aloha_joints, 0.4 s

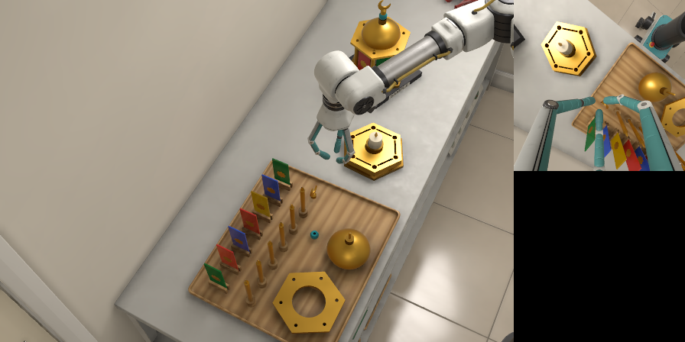R joints 86 58 -99 110 84 -79 -38, 541 -305 1012, 0 0 -100, 0 100 0, 20, tips 0 -16 199, 14 8 200, -14 8 200. Torso joints 508. Base. Camera 268 535 2274, 28 -48 -83, -91 -40 -8
[1.494, 1.020, -1.720, 1.915, 1.458, -1.386, -0.659, 0.11, 0.000, -0.016, 0.199, 0.014, 0.008, 0.200, -0.014, 0.008, 0.200, 0.508, 0.000, 0.000, 0.000]

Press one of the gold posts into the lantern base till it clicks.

[1.476, 0.787, -1.690, 1.793, 1.464, -1.405, -0.548, 0.11, 0.000, -0.016, 0.199, 0.014, 0.009, 0.199, -0.015, 0.008, 0.199, 0.508, 0.000, 0.000, 0.000]
